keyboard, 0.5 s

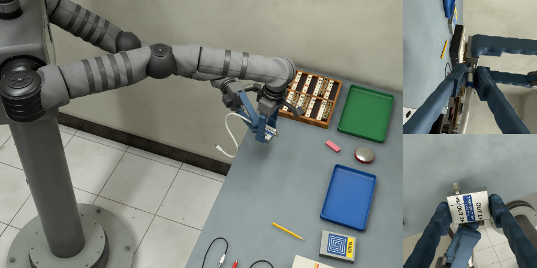R 230 1316 1218, -3 100 2, -56 0 -83, 54. L 202 1327 1249, 43 6 -90, -1 -100 -6, 10. Camera 2241, 2 74 67, 100 -2 0

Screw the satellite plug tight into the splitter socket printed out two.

R> x10 L> d1 f3 w1 i35 e1 l23 x3
